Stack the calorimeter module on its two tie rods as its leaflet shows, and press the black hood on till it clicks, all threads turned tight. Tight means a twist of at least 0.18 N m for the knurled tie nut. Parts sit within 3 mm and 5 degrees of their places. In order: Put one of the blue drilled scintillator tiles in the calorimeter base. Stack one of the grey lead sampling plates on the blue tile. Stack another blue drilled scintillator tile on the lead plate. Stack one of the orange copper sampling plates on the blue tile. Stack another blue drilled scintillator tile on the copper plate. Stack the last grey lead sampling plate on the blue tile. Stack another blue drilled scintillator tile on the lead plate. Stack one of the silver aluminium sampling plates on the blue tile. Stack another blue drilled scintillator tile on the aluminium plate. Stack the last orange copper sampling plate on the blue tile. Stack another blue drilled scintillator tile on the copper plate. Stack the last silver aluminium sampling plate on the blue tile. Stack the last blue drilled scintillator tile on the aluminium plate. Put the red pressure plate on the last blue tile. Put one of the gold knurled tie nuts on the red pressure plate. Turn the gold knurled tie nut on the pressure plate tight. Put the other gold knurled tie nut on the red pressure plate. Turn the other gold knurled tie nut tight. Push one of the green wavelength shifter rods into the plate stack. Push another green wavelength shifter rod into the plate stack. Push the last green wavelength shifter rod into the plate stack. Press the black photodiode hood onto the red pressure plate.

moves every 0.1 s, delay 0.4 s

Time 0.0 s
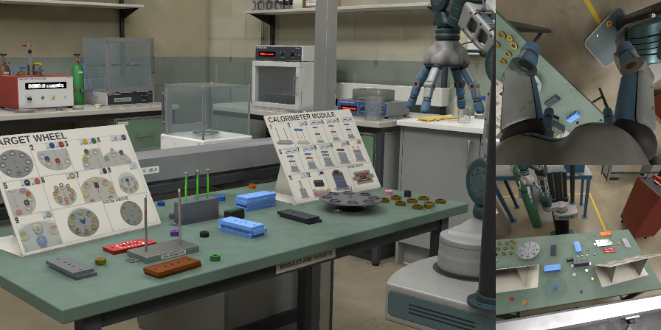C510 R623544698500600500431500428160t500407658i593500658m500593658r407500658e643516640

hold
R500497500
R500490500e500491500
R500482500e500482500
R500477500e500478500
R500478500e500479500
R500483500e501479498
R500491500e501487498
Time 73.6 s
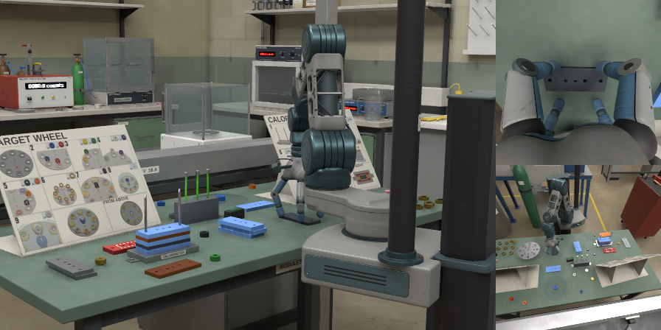C510 R538623744500600500509500600090t500445658i554500657m500554657r446500657e546507694

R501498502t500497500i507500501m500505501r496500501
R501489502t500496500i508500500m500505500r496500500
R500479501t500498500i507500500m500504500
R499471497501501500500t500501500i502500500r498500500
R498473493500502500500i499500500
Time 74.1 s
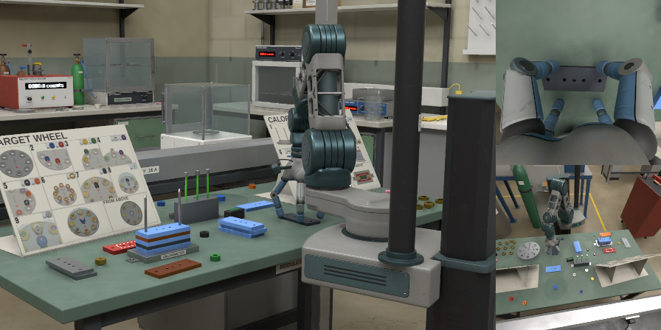C510 R538623743500600499509501600092t500444657i554500657m500555657r445500657e546507694

R497481490i498500500
R497490491500501499500
hold
hold
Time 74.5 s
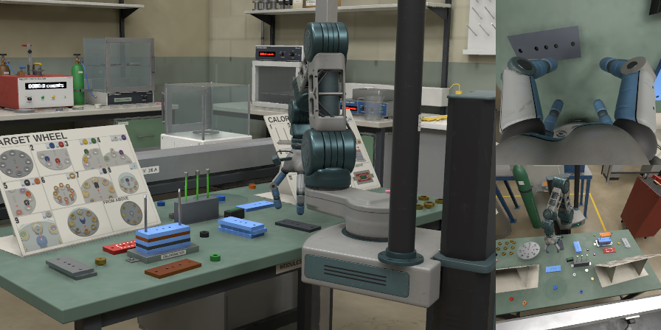C510 R538616743500600500510500600100t500440657i562500657m500559657r441500657e547505687

R500500501499500500500
hold
hold
R503493500500501500500
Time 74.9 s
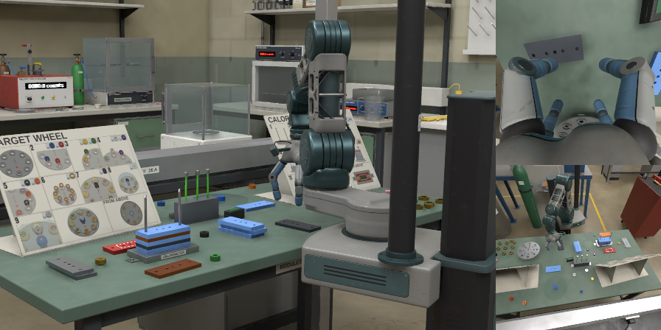C510 R537610740500600501512499599100t500441657i560500657m500559657r440500658e547505680

R507484500500502500500
R515478500500503500500
R521476500500504500500
R520481500500503500500
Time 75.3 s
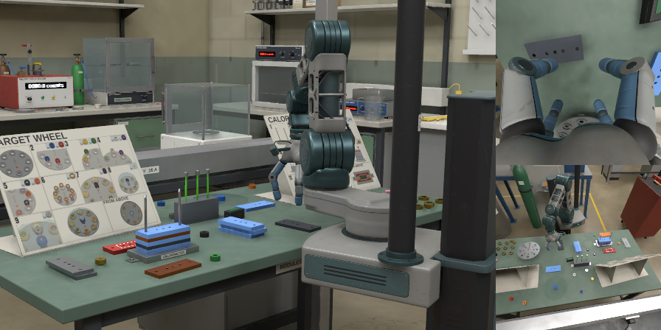C510 R537610740500600500512500599100t500441657i560500657m500559657r440500658e547505681

R516488500500502500500
R509495501
hold
R500500500
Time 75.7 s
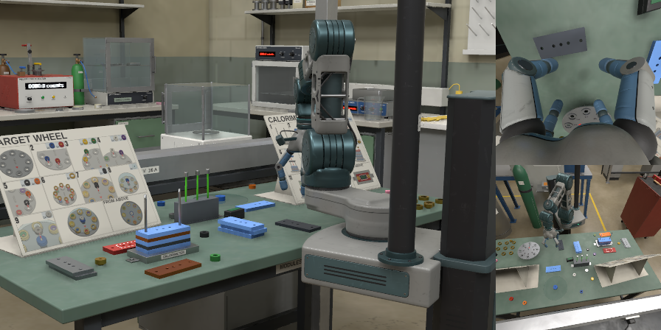C510 R543602740500600500516500599100t500441657i560500657m500559657r440500658e549504675

hold
hold
B496500502
B484500509
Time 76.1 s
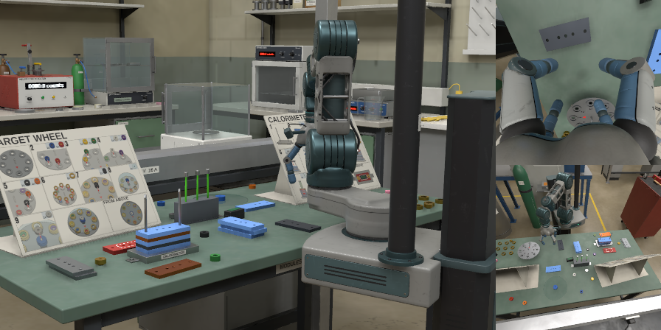C510 R547599740500600500518500598100t500441657i560500657m500559657r440500658e550505673

B469500518
B457499524
B453499527
B456499525
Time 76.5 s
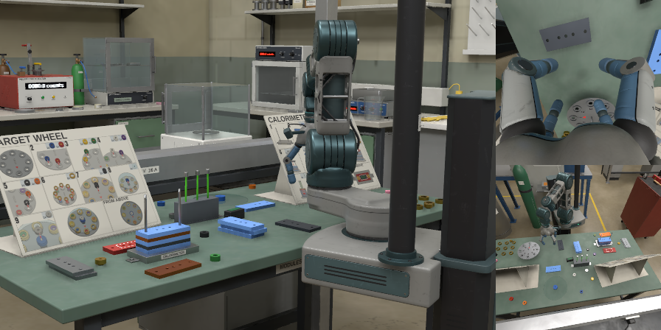C510 R547599739500600500517500598100t500441657i560500657m500559657r440500658e551505673

B467499518
B482500509
B500500507
B518500520
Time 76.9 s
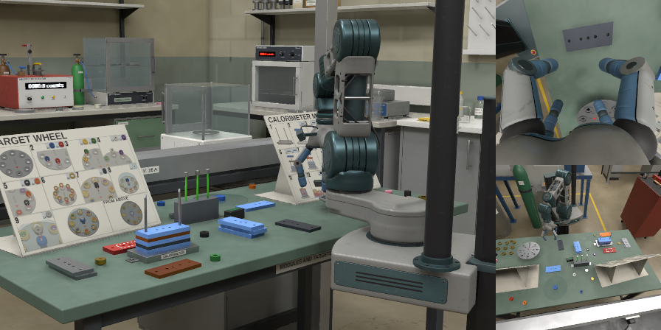C510 R554599729500600500512500599100t500441657i560500657m500559657r440500658e563505661

B533501538
R497501500 B542502549
B541502548
B531501535
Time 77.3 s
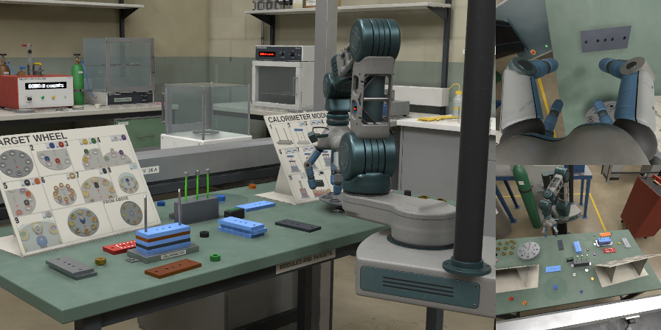C510 R559598721500600501507499600100t500441657i560500657m500559657r440500658e569505656

R502499499 B516500517
R503499500
hold
hold
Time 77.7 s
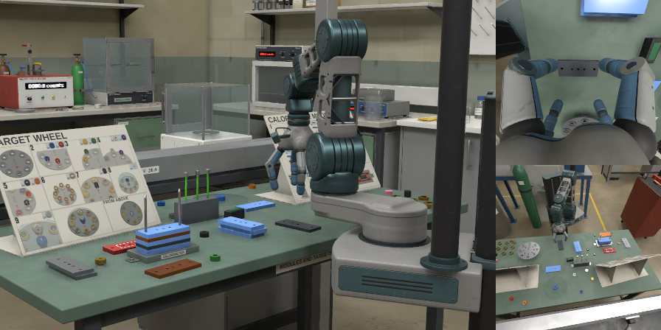C510 R530599721500600500493500600100t500441657i560500657m500559657r440500658e549505657

hold
hold
R508504500500501500500
R515509501500502500500
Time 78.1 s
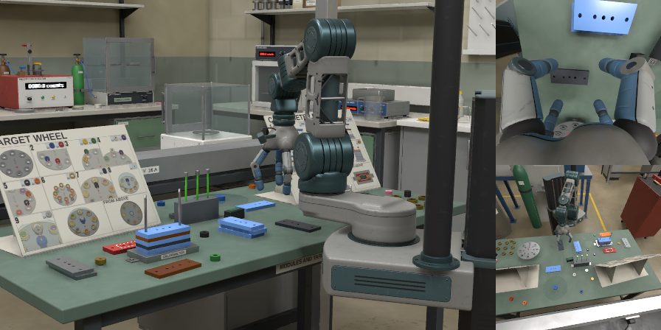C510 R524599720500600500490500600100t500441657i560500657m500559657r440500658e545505657

R522517502500503500500
R524522503500504500500
R518522503500504500500
R509517503500503500500
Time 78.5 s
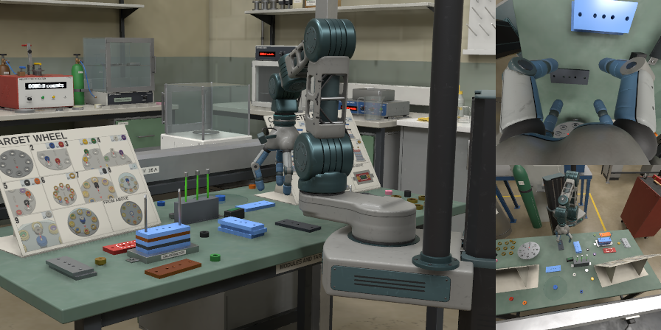C510 R525599720500600500491500600100t500441657i560500657m500559657r440500658e545505657

R503509502
R501503501
hold
hold
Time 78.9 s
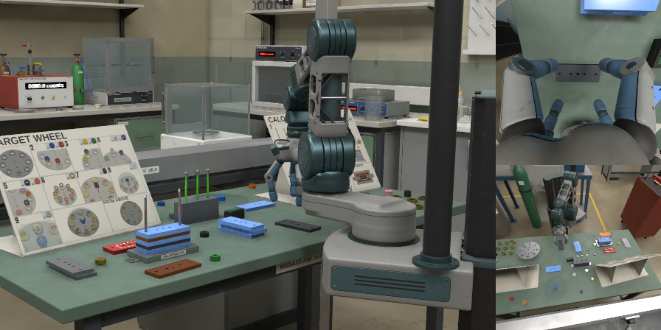C510 R534608721500600500496500600100t500441657i560500657m500559657r440500658e546504661

R499509500t500504500i495500500m500496500r505500500
R499518500t500505500i493500500m500493500r507500500
R499525500t500503500i496500500m500496500r504500500
R500527500t500506499i491500499m500491499r509500499e491502521
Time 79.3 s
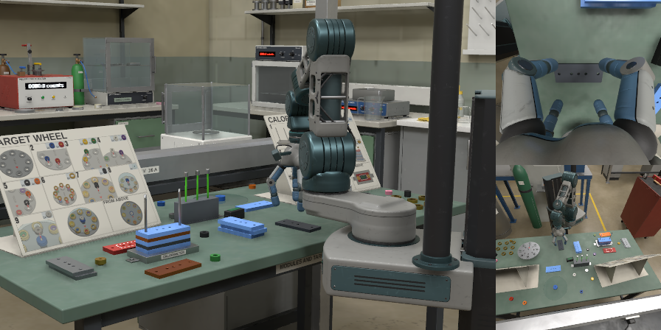C510 R535610722500600500497500600100t500441657i560500657m500559657r440500658e546504663

R500523500t500501500i501500500m500501500r499500500e490503517
R500515499t500499500i501500500m500502500r498500500e493502511
R500507499e497501505
hold
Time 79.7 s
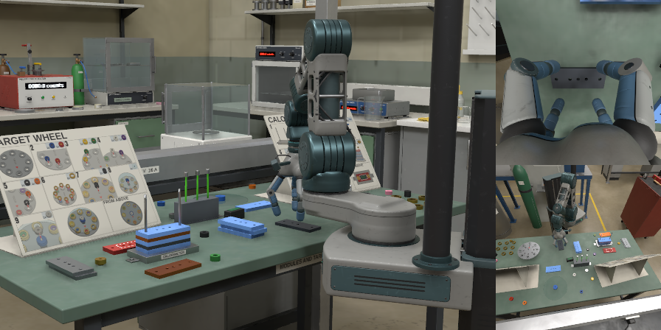C510 R535618722500600500497500600091t500445657i555500657m500554657r446500658e545505668

R500500500i501500500
hold
hold
Rt500505500i495500500m500495500r505500500
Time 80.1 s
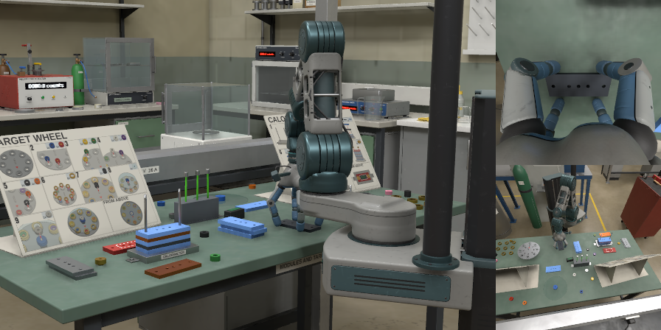C510 R535624722500600500497500600091t500445657i554500657m500555657r445500657e542505674

hold
Rt500505500i495500500m500495500r505500500
Rt500505500i495500500m500495500r505500500
Ri495500500m500495500r505500500
Rt500504500i495500500m500495500r505500500
Rt500504500i495500500m500495500r505500500
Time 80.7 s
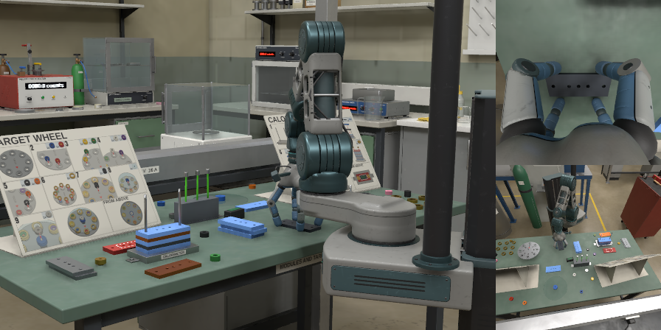C510 R535624722500600500497500600084t500449657i551500657m500552657r448500658e542505674

Rt500504500i495500500m500495500r501500500
Ri494500499m500494499r506500499
Rt500504499i492500498m500492498r509500498
hold
